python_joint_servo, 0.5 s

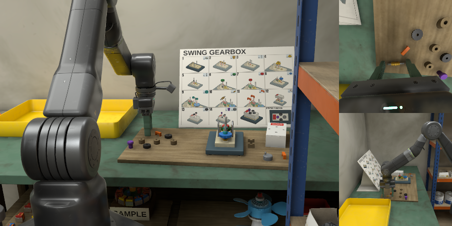R joints -34 54 70 0 56 86, 587 277 27, 0 0 -100, -79 -61 0, 58. Torso joints 440. Base. Camera -322 -582 467, 73 61 -30, 63 -77 -4
arm.servo_j([-0.593, 0.944, 1.218, 0.001, 0.980, 1.505])
arm.gripper.move(0.058)
torso.move(0.440)
base.move(0.000, 0.000, 0.000)

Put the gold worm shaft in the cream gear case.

arm.servo_j([-0.591, 0.937, 1.216, 0.001, 0.991, 1.499])
arm.gripper.move(0.045)
